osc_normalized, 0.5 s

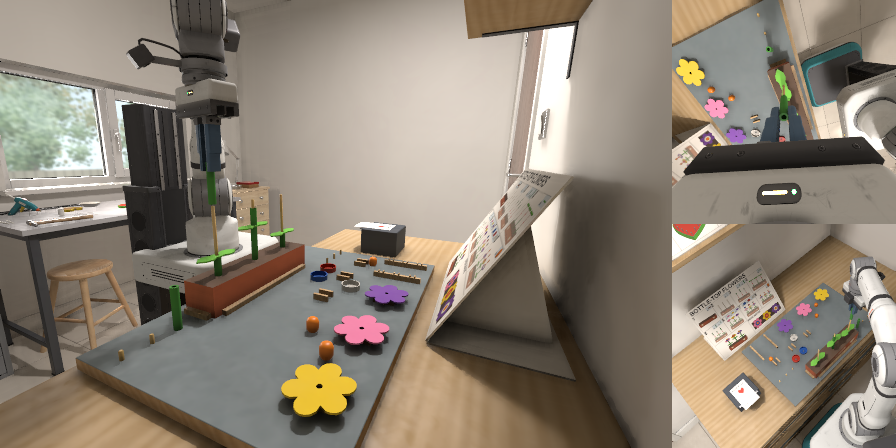R 349 -276 268, 0 0 -100, -96 28 0, 11. Camera 748 -665 281, -39 90 -21, 91 40 2

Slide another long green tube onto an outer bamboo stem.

[0.000, 0.000, -0.042, 0.000, 0.000, 0.000, 0.88]
